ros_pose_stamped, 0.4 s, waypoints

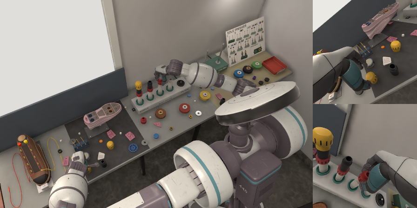R 786 -100 194, 1 0 -100, 100 0 1, 32, tips 22 31 153, 33 85 155, 8 83 155. L 524 582 93, 1 0 -100, -100 4 -1, 53, tips 21 -21 153, 34 -95 155, 9 -95 154. Base. Camera -110 476 1403, 50 -30 -81, -51 -86 1
right_pose: {position: {x: 0.7860, y: -0.0998, z: 0.1936}, orientation: {x: 0.708, y: 0.706, z: 0.004, w: 0.001}}
right_gripper: {position: 0.0325}
right_thumb: {thumb_x: 0.0218, thumb_y: 0.0311, thumb_z: 0.1532}
right_index: {index_x: 0.0334, index_y: 0.0847, index_z: 0.1547}
right_middle: {middle_x: 0.0082, middle_y: 0.0833, middle_z: 0.1547}
left_pose: {position: {x: 0.5237, y: 0.5818, z: 0.0927}, orientation: {x: -0.694, y: 0.720, z: -0.003, w: 0.002}}
left_gripper: {position: 0.0534}
left_thumb: {thumb_x: 0.0215, thumb_y: -0.0211, thumb_z: 0.1533}
left_index: {index_x: 0.0339, index_y: -0.0950, index_z: 0.1548}
left_middle: {middle_x: 0.0094, middle_y: -0.0949, middle_z: 0.1543}
base: {forward: 0.0000, left: 0.0000, turn_left: 0.000}

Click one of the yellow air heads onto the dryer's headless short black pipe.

right_pose: {position: {x: 0.7862, y: -0.0983, z: 0.1921}, orientation: {x: 0.708, y: 0.707, z: 0.005, w: 0.002}}
right_gripper: {position: 0.0179}
right_thumb: {thumb_x: 0.0228, thumb_y: 0.0547, thumb_z: 0.1472}
right_index: {index_x: 0.0319, index_y: 0.0726, index_z: 0.1518}
right_middle: {middle_x: 0.0084, middle_y: 0.0730, middle_z: 0.1512}
left_pose: {position: {x: 0.5239, y: 0.5820, z: 0.0923}, orientation: {x: -0.694, y: 0.720, z: -0.003, w: 0.002}}
left_gripper: {position: 0.0533}
left_thumb: {thumb_x: 0.0215, thumb_y: -0.0212, thumb_z: 0.1533}
left_index: {index_x: 0.0336, index_y: -0.0953, index_z: 0.1547}
left_middle: {middle_x: 0.0093, middle_y: -0.0948, middle_z: 0.1543}
base: {forward: 0.0000, left: 0.0001, turn_left: 0.000}
